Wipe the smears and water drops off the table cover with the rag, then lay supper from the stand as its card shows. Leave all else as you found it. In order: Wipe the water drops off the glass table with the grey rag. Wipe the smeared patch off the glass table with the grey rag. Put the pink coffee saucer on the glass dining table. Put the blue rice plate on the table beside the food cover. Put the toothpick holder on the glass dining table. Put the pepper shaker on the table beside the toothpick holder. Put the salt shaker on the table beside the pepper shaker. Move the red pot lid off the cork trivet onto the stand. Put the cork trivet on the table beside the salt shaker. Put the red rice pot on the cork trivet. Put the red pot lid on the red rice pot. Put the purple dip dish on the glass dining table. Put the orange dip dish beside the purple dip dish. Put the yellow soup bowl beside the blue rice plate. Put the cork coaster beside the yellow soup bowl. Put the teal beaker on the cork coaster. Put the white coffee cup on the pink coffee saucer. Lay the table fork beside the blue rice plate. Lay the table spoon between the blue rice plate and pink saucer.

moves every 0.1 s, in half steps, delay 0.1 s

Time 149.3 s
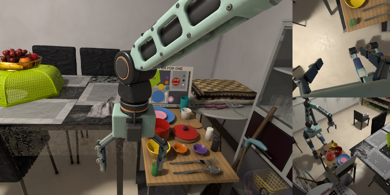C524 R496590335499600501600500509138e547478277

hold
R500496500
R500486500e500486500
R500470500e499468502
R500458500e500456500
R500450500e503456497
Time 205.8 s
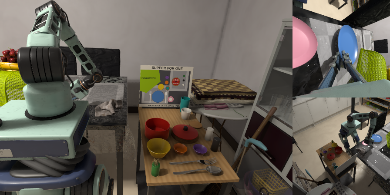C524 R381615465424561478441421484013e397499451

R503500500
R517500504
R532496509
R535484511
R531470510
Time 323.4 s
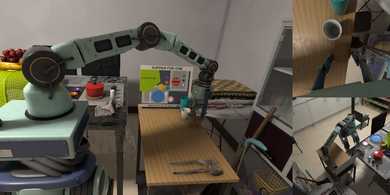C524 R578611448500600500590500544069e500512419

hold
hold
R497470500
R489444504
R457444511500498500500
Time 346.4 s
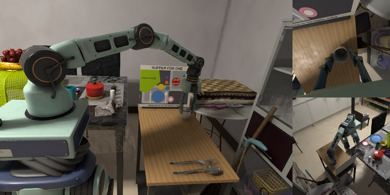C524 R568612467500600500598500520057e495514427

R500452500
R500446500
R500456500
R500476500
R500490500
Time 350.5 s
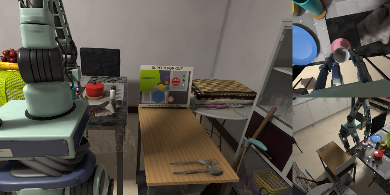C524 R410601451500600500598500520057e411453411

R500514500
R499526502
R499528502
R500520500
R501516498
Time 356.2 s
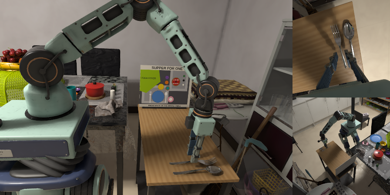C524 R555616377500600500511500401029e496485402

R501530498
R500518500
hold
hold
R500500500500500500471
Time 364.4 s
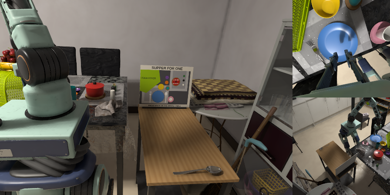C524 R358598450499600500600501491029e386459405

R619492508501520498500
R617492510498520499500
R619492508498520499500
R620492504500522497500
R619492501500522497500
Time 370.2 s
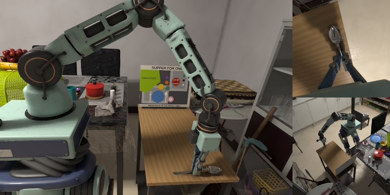C524 R556621365500600500510500400007e501490395

R500496500
R500474500
R500452500
R502446501
R500456500
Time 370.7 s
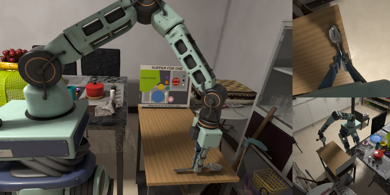C524 R556616365500600500510500400006e499486396

R500476500
R500492500
R500500500
hold
hold
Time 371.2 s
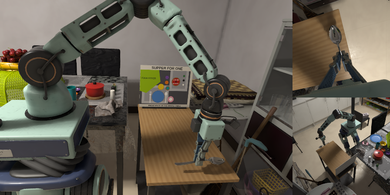C524 R556610365500600500510500400006e497483396

hold
R495472506498498499500
R486446517498494499500
R461450543500486500500e452454525
R437474565502480501500e445454535
R426484579499476502500e439454535
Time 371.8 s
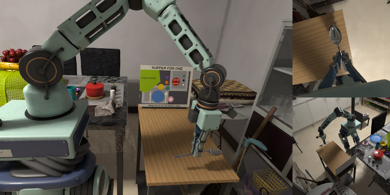C524 R552602370501600500515500401006e490476399

R423486582499474502500e437456528
R423486582500474503500e437460522
R425486580500476503500e436464520
R425486580502476501500e435466518
R425488580502474501500e437470515
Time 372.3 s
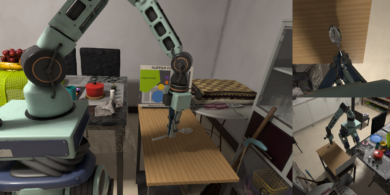C524 R531598392501600500537499407006e472464406

R423488579500474503500
R421488578499474502500
R418488575500476500500
R417488571502476501500
R414490568502474501500
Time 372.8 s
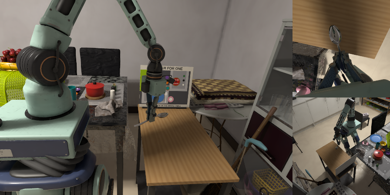C524 R510595413501600499558499419006e454456409

R412492564502474501500
R407492560502474501500
R404492558499472502500
R402494551499472502500
R400496547500474503500
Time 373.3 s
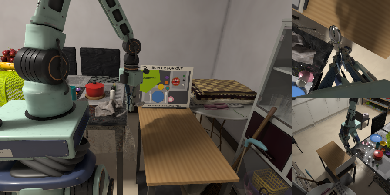C524 R488592429501600500575499434006e439451407

R399496543502474501500
R397498539502474501500
R394498536502474501500
R393500530500474503500
R393500525500474503500
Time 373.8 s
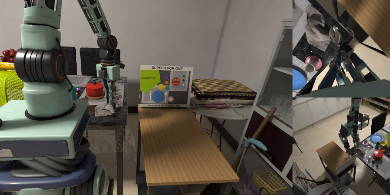C524 R457592442501600500590499457006e428449403

R390502522500474503500
R390502519502474501500
R391504518500474500500
R391504518499474502500
R391504518500476503500
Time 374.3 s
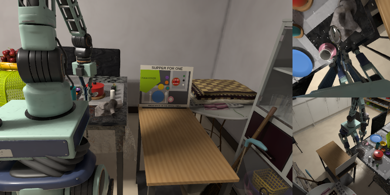C524 R427592448501600500598499480006e419449402

R390502519500476503500
R392506516500474503500
R401516516500474503500
R417528514502476501500
R441546511502486501500
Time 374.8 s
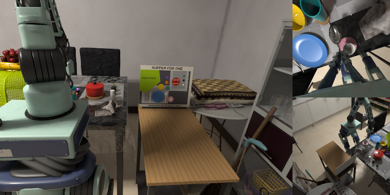C524 R398594453501600500600499504006e408452405

R465560507
R485568503
R499568502
R502558501
R502542501
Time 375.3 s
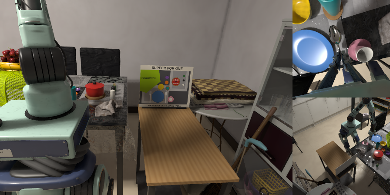C524 R389610455501600500599499510006e398461419

R500530500
R500524500500500500511
R500512500
hold
hold
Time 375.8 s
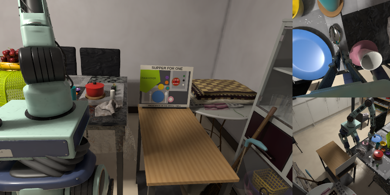C524 R389619455501600500599499510013e396466425

hold
hold
R500472500
R503442500e512462452
R508424499e520452439
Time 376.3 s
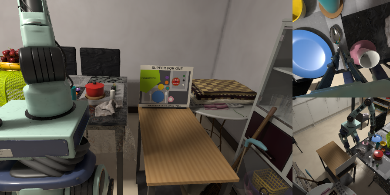C524 R389614455500600500599500510018e397465423

R519418503e533452436
R541418504e546454439
R561422505e555460441
R573426507e555466444
R580426507e554470446
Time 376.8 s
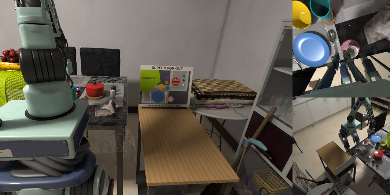C524 R399592456500600501599500510018e407452407

R586434507e547476453
R592444509500500500500e541484461
R596454510
R600462508498500499500
R604470510
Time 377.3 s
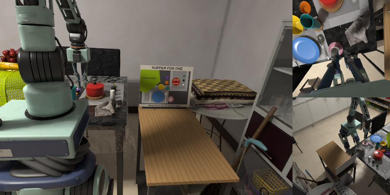C524 R424576458499600501599501510018e420446394

R604480510498500499540
R600484511498500499540
R593488508498500499540
R574492505501500498540
R553494505501500498540
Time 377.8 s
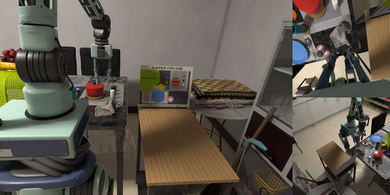C524 R448572460499600500599501510042e426446396

R526498503500500497534
hold
R500500500
hold
hold
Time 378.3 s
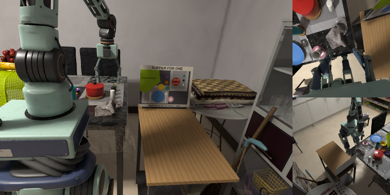C524 R456571460500600500599500510090e427447397

hold
hold
hold
hold
hold
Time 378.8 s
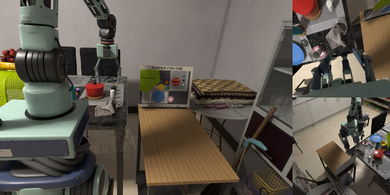C524 R456571460500600500599500510090e427447397

hold
hold
hold
hold
hold
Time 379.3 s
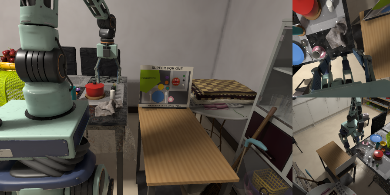C524 R456571460500600500599500510090e427447397

done
